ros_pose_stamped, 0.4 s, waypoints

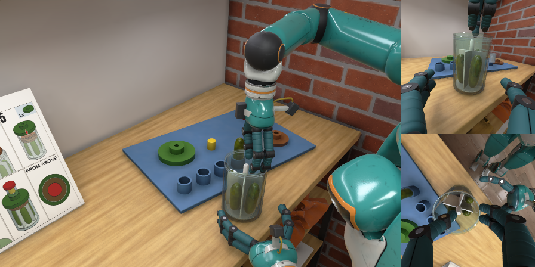R 339 -156 164, -3 9 -100, -49 87 9, 40, tips 0 -29 146, 12 28 147, -12 28 147. L 318 -95 62, 51 -86 -3, -86 -51 1, 122, tips 0 70 145, 12 -69 147, -12 -69 147. Base. Camera 265 471 609, 25 -81 -53, -95 -31 2
right_pose: {position: {x: 0.3385, y: -0.1558, z: 0.1637}, orientation: {x: 0.254, y: -0.966, z: -0.047, w: 0.004}}
right_gripper: {position: 0.0401}
right_thumb: {thumb_x: 0.0000, thumb_y: -0.0292, thumb_z: 0.1460}
right_index: {index_x: 0.0115, index_y: 0.0281, index_z: 0.1470}
right_middle: {middle_x: -0.0115, middle_y: 0.0278, middle_z: 0.1472}
left_pose: {position: {x: 0.3181, y: -0.0947, z: 0.0622}, orientation: {x: 0.624, y: -0.352, z: 0.605, w: 0.349}}
left_gripper: {position: 0.1217}
left_thumb: {thumb_x: 0.0000, thumb_y: 0.0698, thumb_z: 0.1454}
left_index: {index_x: 0.0115, index_y: -0.0692, index_z: 0.1468}
left_middle: {middle_x: -0.0115, middle_y: -0.0687, middle_z: 0.1466}
base: {forward: 0.0000, left: 0.0000, turn_left: 0.000}

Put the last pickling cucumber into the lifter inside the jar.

right_pose: {position: {x: 0.3443, y: -0.1719, z: 0.1925}, orientation: {x: 0.254, y: -0.966, z: -0.045, w: 0.002}}
right_gripper: {position: 0.0407}
right_thumb: {thumb_x: 0.0000, thumb_y: -0.0296, thumb_z: 0.1460}
right_index: {index_x: 0.0115, index_y: 0.0285, index_z: 0.1470}
right_middle: {middle_x: -0.0115, middle_y: 0.0280, middle_z: 0.1471}
left_pose: {position: {x: 0.3184, y: -0.0953, z: 0.0623}, orientation: {x: 0.624, y: -0.352, z: 0.605, w: 0.349}}
left_gripper: {position: 0.1216}
left_index: {index_x: 0.0115, index_y: -0.0690, index_z: 0.1469}
left_middle: {middle_x: -0.0115, middle_y: -0.0688, middle_z: 0.1465}
base: {forward: 0.0000, left: 0.0004, turn_left: 0.000}
